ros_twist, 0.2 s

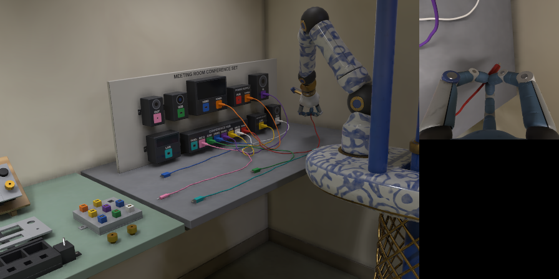R 493 -354 119, 27 -56 -79, -61 -73 31, 1, tips 0 -9 133, 5 3 130, -8 7 133. Base. Camera -556 1262 526, 71 -65 -26, -69 -73 -5

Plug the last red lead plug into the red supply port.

twist: {linear: {x: 0.104, y: 0.173, z: 0.068}, angular: {x: -0.06, y: -0.03, z: 0.72}}
gripper: {position: 0.000}
thumb: {thumb_x: 0.000, thumb_y: 0.000, thumb_z: 0.000}
index: {index_x: 0.000, index_y: 0.000, index_z: 0.000}
middle: {middle_x: 0.000, middle_y: 0.000, middle_z: 0.000}
cmd_vel: {linear: {x: 0.000, y: 0.000}, angular: {z: 0.00}}
